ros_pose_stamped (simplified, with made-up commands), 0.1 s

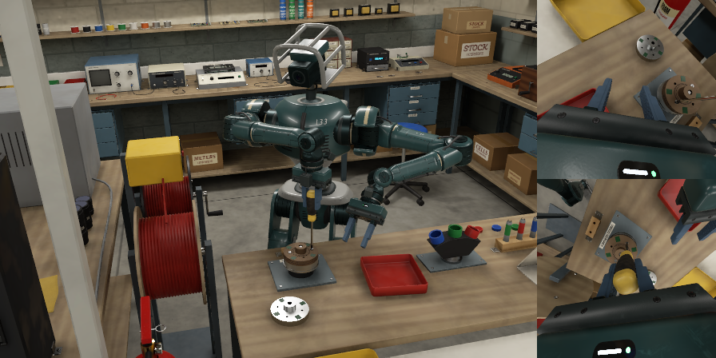R 453 109 247, 0 0 -100, 25 97 0, 29. L 487 250 159, 67 -23 -71, -32 -95 0, 50. Base. Camera 1789 441 962, -86 -30 -42, -32 95 -3
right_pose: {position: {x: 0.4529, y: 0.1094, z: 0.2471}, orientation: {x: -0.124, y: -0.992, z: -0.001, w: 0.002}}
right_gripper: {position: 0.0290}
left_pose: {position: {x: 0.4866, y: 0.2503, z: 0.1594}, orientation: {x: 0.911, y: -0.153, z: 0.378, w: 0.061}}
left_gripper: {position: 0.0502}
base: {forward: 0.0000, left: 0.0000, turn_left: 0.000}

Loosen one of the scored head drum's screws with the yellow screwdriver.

right_pose: {position: {x: 0.4536, y: 0.1087, z: 0.2440}, orientation: {x: 0.141, y: -0.990, z: 0.000, w: 0.002}}
right_gripper: {position: 0.0000}
left_pose: {position: {x: 0.4870, y: 0.2504, z: 0.1590}, orientation: {x: 0.911, y: -0.153, z: 0.377, w: 0.061}}
base: {forward: 0.0000, left: 0.0001, turn_left: 0.000}
